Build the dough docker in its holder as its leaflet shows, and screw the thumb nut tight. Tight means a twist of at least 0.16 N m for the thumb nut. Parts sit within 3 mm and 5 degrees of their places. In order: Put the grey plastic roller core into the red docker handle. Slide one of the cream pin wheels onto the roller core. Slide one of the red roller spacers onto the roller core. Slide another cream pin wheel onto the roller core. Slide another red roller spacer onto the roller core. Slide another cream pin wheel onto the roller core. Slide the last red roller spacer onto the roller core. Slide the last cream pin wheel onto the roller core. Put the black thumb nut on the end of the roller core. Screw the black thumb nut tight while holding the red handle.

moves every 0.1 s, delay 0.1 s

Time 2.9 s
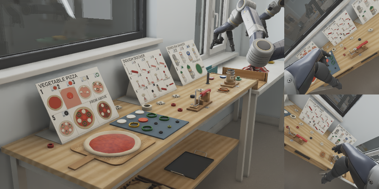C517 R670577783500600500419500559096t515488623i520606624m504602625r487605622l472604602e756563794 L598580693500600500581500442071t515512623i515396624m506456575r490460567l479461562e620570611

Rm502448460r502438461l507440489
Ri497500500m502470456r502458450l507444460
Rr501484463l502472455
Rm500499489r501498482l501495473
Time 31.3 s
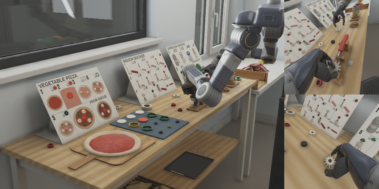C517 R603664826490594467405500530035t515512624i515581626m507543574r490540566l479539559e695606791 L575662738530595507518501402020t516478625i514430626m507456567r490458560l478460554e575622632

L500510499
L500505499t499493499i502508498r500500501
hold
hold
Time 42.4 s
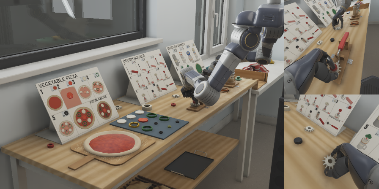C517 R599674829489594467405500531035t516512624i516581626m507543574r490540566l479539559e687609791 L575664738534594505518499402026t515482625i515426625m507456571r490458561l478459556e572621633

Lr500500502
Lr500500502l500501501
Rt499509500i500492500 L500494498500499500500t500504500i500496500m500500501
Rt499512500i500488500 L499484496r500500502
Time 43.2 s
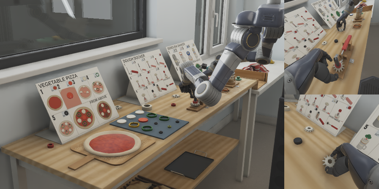C517 R599674829489594467405500531023t516520625i515574626m507543574r490540566l479539559e687609791 L570654731533594508524500403031t515485625i515421625m506456574r490459565l479460559e572619627

Rt499508499 L473479459500493500500e509491470
Rt500507498i501490498 L473480459500492500500e511491471
Rt500512498i502486497m500500497r500500498l500500498 L474480458500492500500
Rr500500497 L474480458499492499500
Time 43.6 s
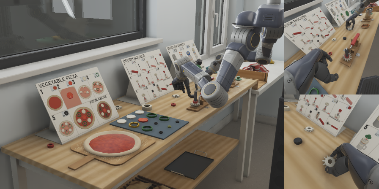C517 R599674829489594467405500531022t515520625i514572626m507543574r490540566l479539559e687609791 L558644713532594512536500407032t515486625i515421625m506456574r490460566l479461560e577616613

Rm500500497r500500497l501500497 L473479458499493499500
Rm500500497r500500497 L473479459500493500500
Rm500500497r500500497l501501498 L474480460500492500500e509487481
Rm500500497r500500497l500500498 L475481461500492500500e507486482
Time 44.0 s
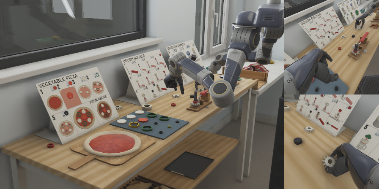C517 R599674829489594467405500531021t515521625i515571626m507543570r490540562l479539556e687610791 L545635695530594516547500412032t515486625i515421625m506456574r490460566l479461560e582612603

L479484466500494500500
Rm500500497r500501498l500501498 L485488475500496500500
L491492486500497500500
L497497495
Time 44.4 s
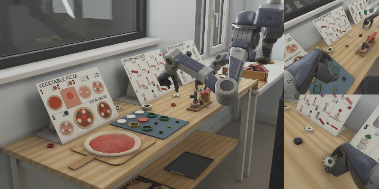C517 R599674829489594467405500531021t515521625i515571626m507543567r490541559l479540554e687609791 L537629682529594519554501416032t515486625i515421625m506456574r490460566l479461560e585607597

Rm500501498r499501499l500501499
L501500500
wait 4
L501500501
hold
L501500500
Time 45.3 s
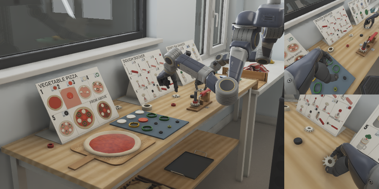C517 R599674829489594467405500531022t515521625i515571626m507544564r490542558l478541552e687609791 L536629682529594519555500416032t515486625i515421625m506456574r490460566l479461560e585607597

hold
R501500498
R501493498
R500484497e506493505
R498476490500498500500
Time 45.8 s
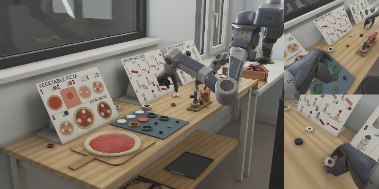C517 R599672828490594467405500531020t515522625i515570626m507544564r490542558l478541552e687609791 L536629682529594519555500416032t515486625i515421625m506456574r490460566l479461560e585607597

R495472481500496500500
R491476470500495500500
R488481461500493500500e505498500
R487485457500492500500e502498501
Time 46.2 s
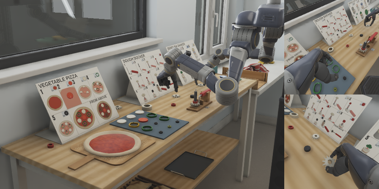C517 R594661816492594467403500523020t515522625i515569626m507544564r490542558l478541552e692606792 L536629682529594519555500416032t515486625i515421625m506456574r490460566l479461560e585607597

R486486457500492500500e499498501
R486486456499492500500e496499502
R486486455499492500500e494499503
R487486455500492500500e492499503
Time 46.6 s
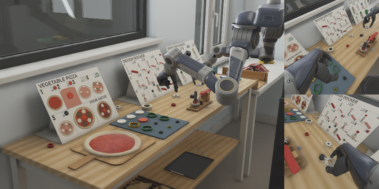C517 R589656799496594466401500513020t515522625i515569626m507544564r490542558l478541552e691606792 L536629682529594519555500416032t515486625i515421625m506456574r490460566l479461560e585607597

R486486455500492500500e489498504
R486486456499492500500e486498505
R486486456499492500500e483497505
R486486456500493500500e481497505
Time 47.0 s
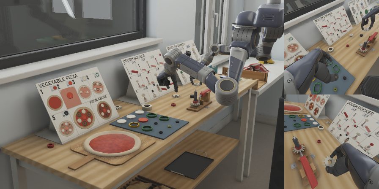C517 R582650780500594466400501501020t515522625i515569626m507544564r490542558l478541552e687605794 L536629682529594519555500416032t515486625i515421625m506456574r490460566l479461560e585607597

R487486456500493501500e479497505
R487487458500492501500e477497504
R488487461500493500500e475496503
R491490467499494500500e478497502
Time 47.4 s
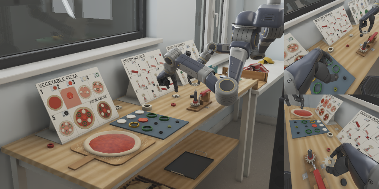C517 R576644761504594466401500489020t515522625i515569626m507544564r490542558l478541552e678603796 L536629682529594519555500416032t515486625i515421625m506456574r490460566l479461560e585607597

R493492475499496501500
R495494483500497501500t502511498i501490498r500501499
R497496488500498500500
R499497492500499500500
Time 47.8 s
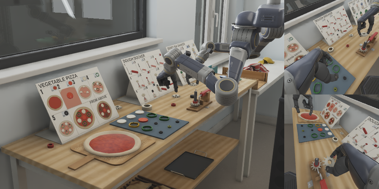C517 R573641750506594466401500483020t516522625i515569626m507544564r490542557l478541552e669602797 L536629682529594519555500416032t515486625i515421625m506456574r490460566l479461560e585607597

R500497494500499500500
R500498496
R500499497
hold
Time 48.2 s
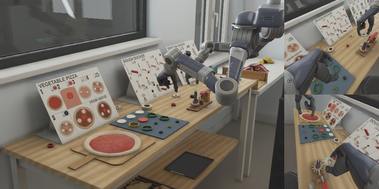C517 R572640749507594466402500482020t516522625i515570626m507544564r490542557l478541552e668602797 L536629682529594519555500416032t515486625i515421625m506456574r490460566l479461560e585607597

R501499499
hold
hold
R501500500500499500500
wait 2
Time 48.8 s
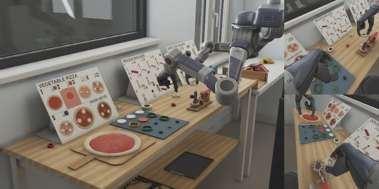C517 R572640748507594466402500481020t516522625i515570626m507544564r490542557l478541552e667602797 L536629682529594519555500416032t515486625i515421625m506456574r490460566l479461560e585607597

Rt500510498
R502499500
R504499495
R506500485501498499500
R508501478501497499500
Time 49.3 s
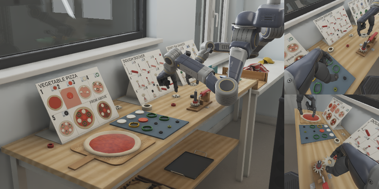C517 R573640745508594467402501480020t515522625i515570626m507544564r490542557l478541552e667602797 L536629682529594519555500416032t515486625i515421625m506456574r490460566l479461560e585607597

R508502478501497499500
R506506483501497499500e494500499
R503511492e497501498
R502513499
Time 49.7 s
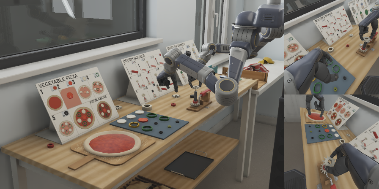C517 R575642738511594468403503476020t515522625i515570626m507544564r490542557l478541552e665603796 L536629682529594519555500416032t515486625i515421625m506456574r490460566l479461560e585607597

R502511500
R501508500
R501507500
R501505500
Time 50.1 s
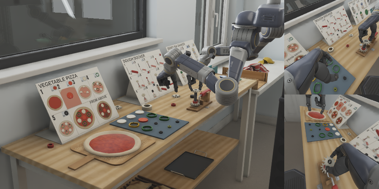C517 R575647738511594468403503476020t515522625i515570626m507544564r490542557l478541552e665605795 L536629682529594519555500416032t515486625i515421625m506456574r490460566l479461560e585607597

hold
hold
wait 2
Rt499510498
R502500501
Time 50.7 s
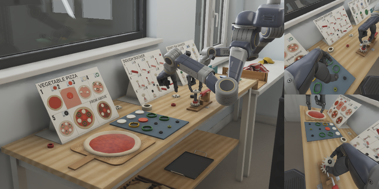C517 R575648738511594468403503476020t515522625i515570626m507544564r490542557l478541552e666605794 L536629682529594519555500416032t515486625i515421625m506456574r490460566l479461560e585607597

R503500501
hold
hold
hold
R501510501
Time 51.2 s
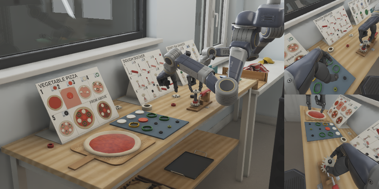C517 R575648738510594468403503476020t515522625i515570626m507544564r490542557l478541552e666605794 L536629682529594519555500416032t515486625i515421625m506456574r490460566l479461560e585607597

R501521501
R502525501
R502524500e501506495
R502518500500500500500
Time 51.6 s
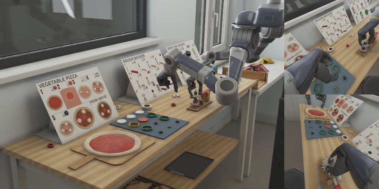C517 R575656738511594468403503476020t515523625i515570626m507544564r490542557l478541552e667608792 L536629682529594519555500416032t515486625i515421625m506456574r490460566l479461560e585607597

R502511501
R501504501
hold
hold
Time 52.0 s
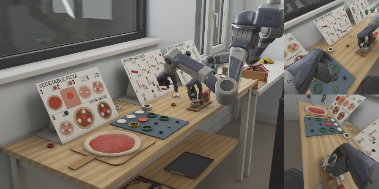C517 R575661738511594468403503476020t515522625i515570626m507544564r490542557l478541552e668610791 L536629682529594519555500416032t515486625i515421625m506456574r490460566l479461560e585607597

hold
Rt500505499i501495499 L502504510500502500500t500498500i500501500
Rt500501500i500500501 L504510521500504500500t500494499i500506499m500500498r500500499l500500499
Rt500499500i500502500 L506516532500506500500t500496500i500503500m501500500r499500500l500501500
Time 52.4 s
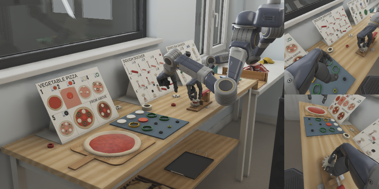C517 R575661738511594468403503476020t515522625i515570626m507544564r490542557l478541552e668610791 L536630685529594519553500415030t515485625i515422625m506456574r490460566l479461560e584607598

R501498501t500497500i500503500 L507520539500508501500t500497500i500502500m501500500
R502489501t500496500i500504500 L508522543500509501500t500493499i500506499m500500498r500500498l500500498e476503522
R501479503500501500500t500492500i500508500m500499503r500500502l500500502 L508522545500509500500t500498500i500502500m499500500r501500500l500499500
R496476515500504500500t500486500i500514499m500499506r500498503l500498504 L508522545500508500500t500501500i500499500r500500501l500500501
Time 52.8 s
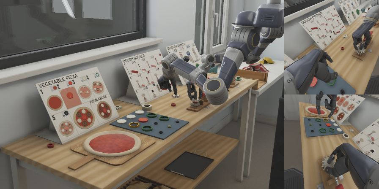C517 R575656739510594468403503477027t515517625i515576626m507544565r490542558l478541553e667608792 L540641704532594514540500408020t515477624i515429625m506456572r490460565l479461558e573610609

R492480529500507500500i500512499m500500506r500497504l500499503 L508523545500508501500m500500502
R489494541500510501500m499500506r500499503l501498503 L508523545500509501500
R487507547499512501500r500500502l501499503e506498502 L508523545501509501500e480500536
R486513549499512501500m500500503r500500502e503499501 L508523545501508501500e481499537
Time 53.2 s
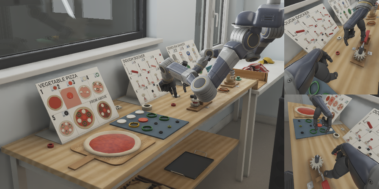C517 R571653753506594467401502489044t515506625i515587625m506543572r490540562l478539557e669606794 L543650722533594509529499404024t515480624i515426625m506457574r490460566l479461560e566611620

R486513549500512501500r500500502 L507522544500508501500
R486514547501513501500t500501500r500500502l500500502 L507521543501508500500
R486513547501513501500r500500502 L506520539501508500500
R487512546500512501500r500500502e492498500 L505515530501506501500
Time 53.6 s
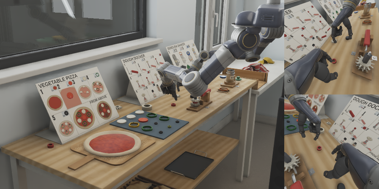C517 R564659775499594466400501508045t515506625i515587625m506544574r490540564l478539559e669606794 L546660741534594505516499401024t515480624i515425625m506457574r490460566l478461560e559611638

R488512543500511501500e490497500 L503509520501503501500
R491509533501509501500e490498499 L501504510
R494505521501506501500e492499499
R497502509
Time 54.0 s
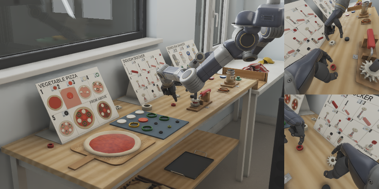C517 R559664793493594466403501523044t515506625i515587625m506544574r490540566l478539560e665606794 L547664749534594504511500401024t515480624i515425625m506457574r490460566l478461560e558610648

L501499498500500500500
hold
hold
hold
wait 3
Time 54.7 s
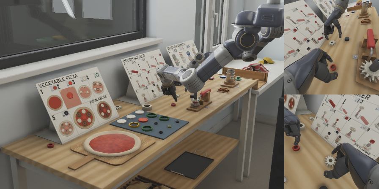C517 R558664794492594467403500523044t515506625i515587625m506544574r490540566l478539560e665606794 L547664749534594504511500401024t515480624i515425625m506457574r490460566l478461560e558610648

hold
L498507503
L496516508
R500500499 L497518508
L498515505
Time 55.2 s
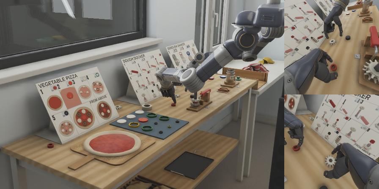C517 R558664794492594467403500523044t515506625i515587625m506544574r490540566l478539560e665606794 L546669751534594503511500401024t515480624i515425625m506457574r490460566l478461560e558610651

L499513502
L500511500
hold
L501501499
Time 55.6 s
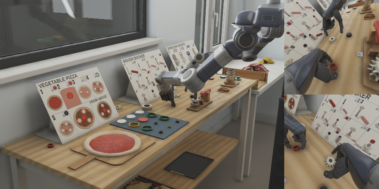C517 R558664794492594467403500523044t515506625i515587625m506544574r490540566l478539560e665606794 L545674752534594504511500401024t515480624i515425625m506457574r490460566l478461560e559612655

R501499499
hold
Lt500495500i500503500
Lt500488500i500511500
hold
Lt499498499i500502500
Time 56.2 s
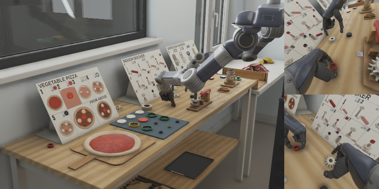C517 R558664793492594467403500523044t515506625i515587625m506544574r490540566l478539560e665606794 L545674752534594503511500401015t516475625i515432625m506457574r490460566l478461560e559612655

Lt500495499i501504499m500500499r500500499l500500499
Lt500491498i501508498m500500497r500500497l501500497
Lt500488497i501510497
Lm500500497r500500497l501499497
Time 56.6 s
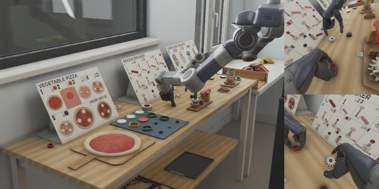C517 R558664793492594467403500523044t515506625i515587625m506544574r490540566l478539560e665606794 L545674752534594503511500401012t516473624i516434625m506456572r490460564l479461558e559612655

Lt500488497i501509498m500500497r500500497l501499497
Lm500500497
Li501510498m500500497r500500497l500500498
L501499499
